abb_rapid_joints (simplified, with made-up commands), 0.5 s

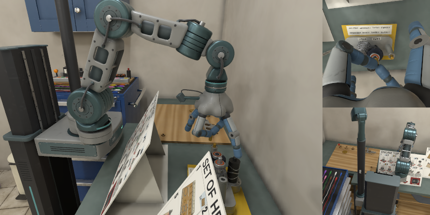R joints 53 -50 16 98 -1 66 -46, 543 -150 979, 0 0 -100, 72 69 0, 1, tips 0 -9 128, 98 0 156, 0 11 128, -97 0 156. Torso joints 573. Base. Camera 447 -700 1292, -10 93 -36, 99 11 0
MoveAbsJ [52.8,-49.9,16.1,98.3,-0.6,65.7,-46.0], v10, fine, tool0;
g_MoveTo 1.3;
Set_thumb [0.0,-9.4,127.9];
Set_index [98.0,0.0,155.6];
Set_middle [0.0,10.9,128.3];
Set_ring [-97.1,0.0,155.8];
Set_torso [572.7];
Set_base [0.0,0.0,0.0];

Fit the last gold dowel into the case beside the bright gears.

MoveAbsJ [55.6,-40.3,27.2,88.8,-0.4,63.8,-59.3], v300, fine, tool0;
g_MoveTo 0.0;
Set_thumb [0.0,-3.5,122.0];
Set_index [97.9,0.0,155.1];
Set_middle [0.0,0.9,118.8];
Set_ring [-97.2,0.0,155.7];
